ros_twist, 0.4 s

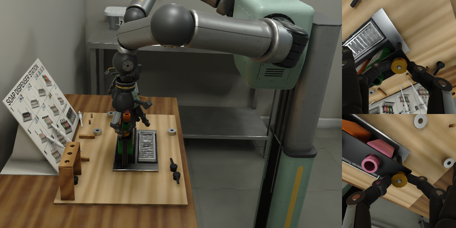R 506 -122 158, 0 0 -100, 60 -80 0, 24, tips 0 -21 144, 23 93 137, 0 21 146, -23 93 137. L 504 127 157, -1 0 -100, 63 78 -1, 24, tips 0 22 144, 23 -87 142, 0 -19 146, -23 -90 139. Base. Camera 455 1258 764, -8 -90 -43, -100 6 6

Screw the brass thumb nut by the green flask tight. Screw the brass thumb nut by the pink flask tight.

right_twist: {linear: {x: 0.000, y: 0.002, z: 0.000}, angular: {x: 0.00, y: 0.00, z: -2.01}}
right_gripper: {position: 0.008}
right_thumb: {thumb_x: 0.000, thumb_y: 0.008, thumb_z: -0.003}
right_index: {index_x: 0.000, index_y: -0.021, index_z: 0.012}
right_middle: {middle_x: 0.000, middle_y: -0.017, middle_z: -0.010}
right_ring: {ring_x: 0.000, ring_y: -0.010, ring_z: 0.006}
left_twist: {linear: {x: -0.001, y: 0.001, z: 0.000}, angular: {x: 0.00, y: 0.00, z: -2.03}}
left_gripper: {position: 0.009}
left_thumb: {thumb_x: 0.000, thumb_y: 0.000, thumb_z: 0.000}
left_index: {index_x: 0.000, index_y: 0.000, index_z: 0.000}
left_middle: {middle_x: 0.000, middle_y: 0.000, middle_z: 0.000}
left_ring: {ring_x: 0.000, ring_y: 0.015, ring_z: 0.009}
cmd_vel: {linear: {x: 0.000, y: 0.000}, angular: {z: 0.000}}
